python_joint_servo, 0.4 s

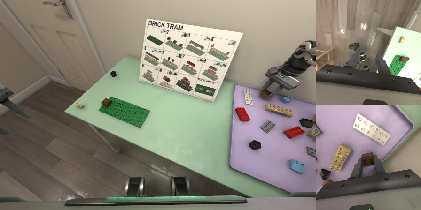R joints 77 55 -89 42 -88 78 -126, 504 -537 41, 0 0 -100, 92 38 0, 30. L joints 70 101 -66 128 96 -91 94, 280 399 171, 0 0 -100, 91 -41 0, 46. Torso joints 356. Base. Head -1 53. Camera 115 -1 461, 61 -1 -80, -1 -100 0
right.servo_j([1.346, 0.952, -1.552, 0.726, -1.537, 1.368, -2.191])
right.gripper.move(0.030)
left.servo_j([1.225, 1.760, -1.149, 2.240, 1.671, -1.595, 1.640])
left.gripper.move(0.046)
torso.move(0.356)
base.move(0.000, 0.000, 0.000)
head.move(-0.013, 0.920)

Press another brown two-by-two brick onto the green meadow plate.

right.servo_j([1.445, 1.092, -1.599, 1.192, -1.577, 1.421, -1.771])
right.gripper.move(0.021)
left.servo_j([1.258, 1.756, -1.173, 2.239, 1.670, -1.607, 1.641])
torso.move(0.355)
